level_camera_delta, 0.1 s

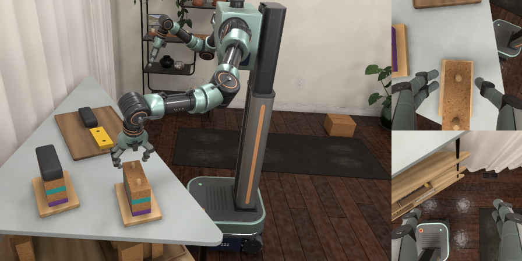R -227 577 1858, -34 94 0, -1 0 100, 126, tips 0 -75 146, 12 74 147, -12 74 147. L -173 600 869, -12 94 33, 94 0 35, 65, tips 0 41 145, 12 -40 146, -12 -40 147. Base. Camera 1546, 3 48 87, 100 -5 0

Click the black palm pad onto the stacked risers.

R500500500500500500500i500500500m500500500 L472491544500498500501t500501500i500499500m500499500 B500500500
